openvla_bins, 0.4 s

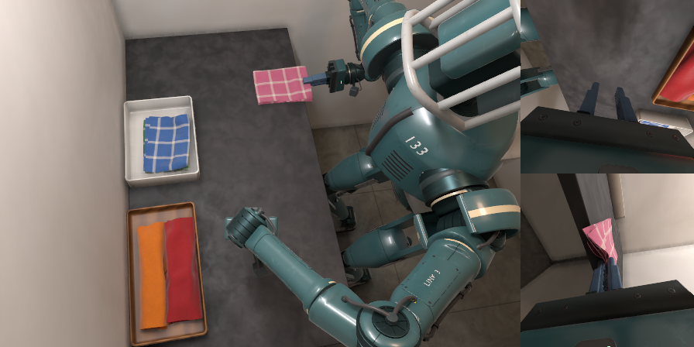R 151 -296 1303, -98 18 3, -10 -39 -91, 4. L -11 131 952, 7 15 99, -100 2 7, 30. Camera 1063, 6 -42 -91

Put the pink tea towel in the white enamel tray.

127 126 123 132 155 115 0 128 128 128 128 128 128 70
